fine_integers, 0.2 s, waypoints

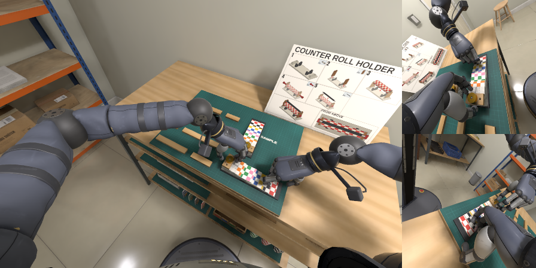R 324 -272 25, 0 2 -100, 8 100 2, 34, tips 15 13 110, 15 80 110, 7 43 74, -10 40 66, -21 39 60. L 411 -118 70, 0 0 -100, 10 99 0, 36, tips 15 -21 124, 24 -72 125, 6 -72 125, -10 -41 66, -21 -39 60. Base. Head -3 51. Camera 125 -3 560, 63 -4 -78, -6 -100 0
32386,-27212,2471,1330,31376,262,3362,1530,1313,10986,1522,8007,11028,654,4342,7405,-978,4027,6620,-2107,3890,5973,41112,-11818,6998,1587,31365,-24,3647,1500,-2087,12422,2363,-7247,12522,609,-7221,12499,-982,-4068,6585,-2142,-3914,5977,0,0,0,-586,8912

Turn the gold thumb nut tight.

32298,-27590,1879,1294,31408,32,3235,1536,1320,10983,1599,7739,11172,655,4344,7416,-986,3984,6561,-2081,3882,5976,41152,-11922,6746,895,31370,44,3652,1527,-2044,12413,2436,-7316,12511,608,-7277,12541,-984,-4072,6601,-2078,-3930,5917,-2,0,0,-580,8912
